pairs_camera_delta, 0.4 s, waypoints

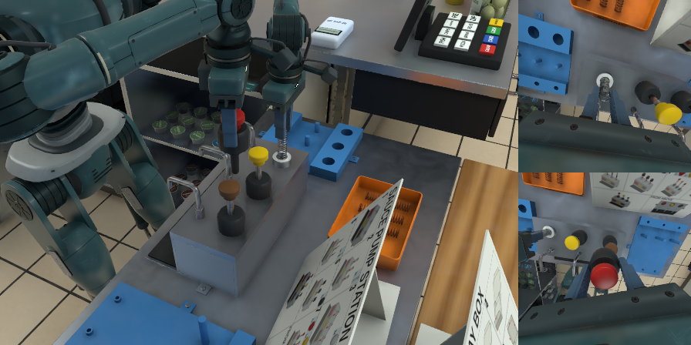R -43 -71 774, 1 78 63, -7 63 -77, 51. L 50 -90 990, 1 78 63, -42 57 -70, 20. Base. Camera 1567, -1 -77 -63

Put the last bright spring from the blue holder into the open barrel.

R: position x=+0 y=+0 z=+0 rotation rx=-0.1 ry=-0.4 rz=+0.0 grip=-8 | L: position x=+1 y=+38 z=+31 rotation rx=+0.3 ry=+0.3 rz=-0.6 grip=-3 | base forward=+0 left=+0 turn_left=+0.0
